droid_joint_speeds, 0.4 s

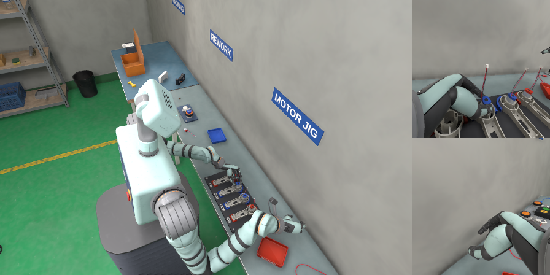R joints 10 13 14 130 32 -91 101, 493 -327 160, 67 41 -62, 51 -86 -1, 18, tips 13 18 104, 13 61 105, 6 37 62. L joints 17 26 -38 114 40 -47 77, 415 -15 50, -4 -82 -58, -100 6 -2, 6, tips 14 -26 104, 13 -52 106, 5 -37 53. Torso joints 252. Base. Camera -23 -620 1080, 29 65 -70, 91 -41 0

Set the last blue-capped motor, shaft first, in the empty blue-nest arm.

[0.00, 0.00, 0.00, 0.00, 0.00, 0.00, 0.00, 0.77, 0.000, 0.000, 0.000, 0.000, 0.000, 0.000, 0.000, 0.000, 0.000, 0.01, 0.04, -0.02, 0.02, -0.01, 0.07, -0.09, 1.00, -0.001, 0.003, 0.001, 0.000, 0.000, 0.000, 0.000, 0.000, 0.000, 0.000, 0.000, 0.000, 0.000]
